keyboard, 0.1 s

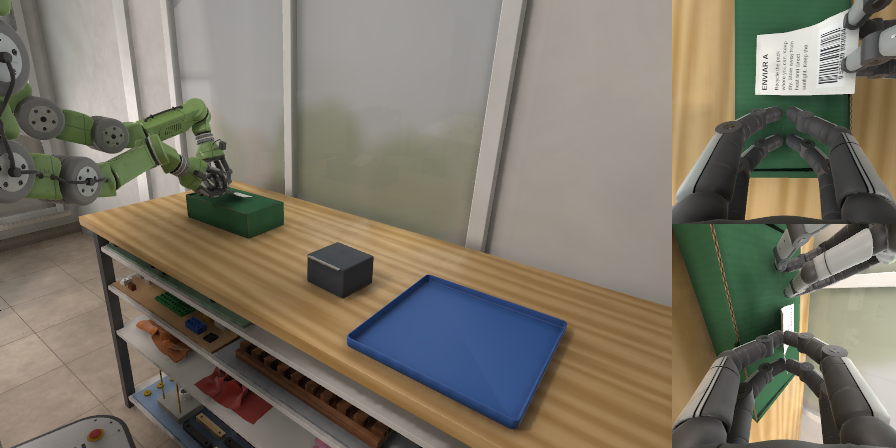R -352 380 1278, 50 57 66, 35 -82 45, 0, tips 19 -6 145, 18 5 146, -18 7 145, -18 -3 146. L -379 407 1381, 30 93 -22, -60 1 -80, 2, tips 19 9 147, 18 -9 147, -18 -8 146, -18 10 147. Base. Camera 508, 1 36 93, 100 -3 0

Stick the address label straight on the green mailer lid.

R> d1 r2 w2 k1 L> x1 middle 0 -1 0
